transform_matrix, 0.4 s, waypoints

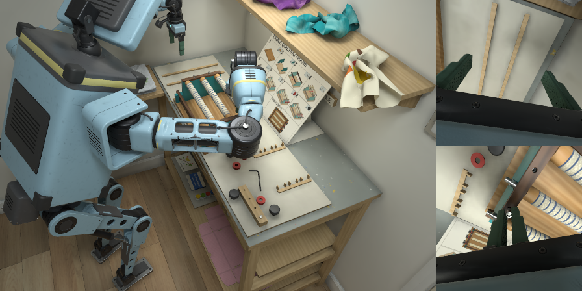R 519 -288 163, 0 0 -100, -41 91 0, 9. L 624 216 171, 0 0 -100, 29 96 0, 110. Base. Camera -256 -940 992, 50 49 -71, 72 -69 3
right matrix: -0.912 -0.410 -0.004 0.519 -0.410 0.912 0.000 -0.288 0.004 0.001 -1.000 0.163; gripper: 0.009
left matrix: -0.956 0.295 0.000 0.624 0.295 0.956 -0.001 0.216 -0.001 0.000 -1.000 0.171; gripper: 0.110
base: 0.000 0.000 0.000

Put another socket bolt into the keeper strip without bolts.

right matrix: -0.912 -0.410 -0.004 0.519 -0.410 0.912 0.000 -0.288 0.003 0.001 -1.000 0.152; gripper: 0.000
